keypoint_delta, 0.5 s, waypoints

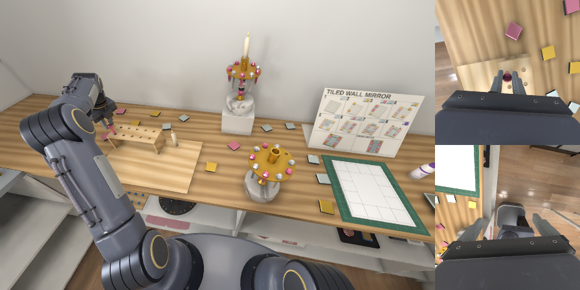R 499 312 -1, 0 100 0, 7 0 -100, 110. L -508 494 555, -24 96 12, 42 -1 91, 19. Base. Head 8 49. Camera 1504, 0 75 66, 100 0 0

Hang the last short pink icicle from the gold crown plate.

R500500500500500500500500500 L591454470513501503503501520 B500500500
